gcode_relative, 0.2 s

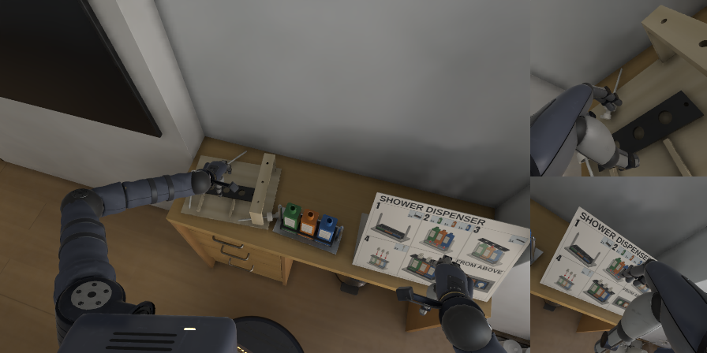R 430 -350 1143, 0 0 -100, 100 0 0, 96, tips 15 -12 123, 21 106 124, 4 106 125, -13 107 122, -28 104 102. L 569 318 894, -1 0 -100, -98 -21 1, 78, tips 15 0 125, 24 -93 125, 7 -93 126, -10 -40 66, -22 -39 60. Base. Camera 157 -108 1995, 40 24 -89, 42 -90 -6

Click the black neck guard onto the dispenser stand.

T2 G91 G1 X0.8 Y0.4 Z-15.2 A0.0 B0.0 C0.0 S65.5
T2 M100 (thumb) -0.1 -7.9 0.0
T2 M100 (index) 0.0 5.2 0.0
T2 M100 (middle) 0.0 5.2 0.0
